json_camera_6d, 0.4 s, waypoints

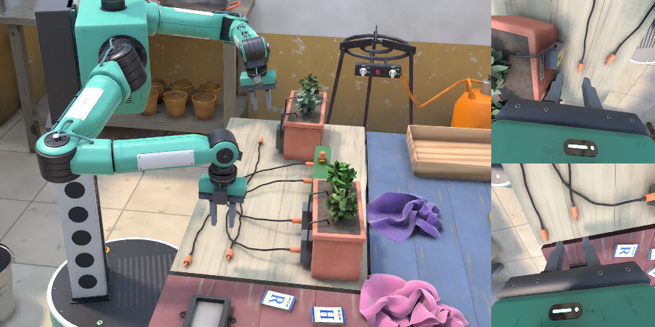R -56 144 1628, -1 87 50, 98 10 -15, 34. L 55 -191 2154, 15 80 58, -98 4 19, 34. Base. Camera 1066, 1 -87 -50
{"right": {"position": [-0.056, 0.144, 1.628], "rotation": [0.176, -0.488, 0.855, 0.984, 0.097, -0.147], "gripper": 0.034}, "left": {"position": [0.055, -0.191, 2.154], "rotation": [-0.126, 0.601, -0.789, -0.981, 0.043, 0.190], "gripper": 0.034}, "base": [0.000, 0.000, 0.000]}

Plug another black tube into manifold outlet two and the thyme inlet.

{"right": {"position": [-0.056, 0.144, 1.628], "rotation": [0.176, -0.489, 0.854, 0.984, 0.097, -0.147], "gripper": 0.034}, "left": {"position": [0.056, -0.190, 2.153], "rotation": [-0.126, 0.602, -0.788, -0.981, 0.042, 0.189], "gripper": 0.034}, "base": [-0.005, 0.014, 0.046]}
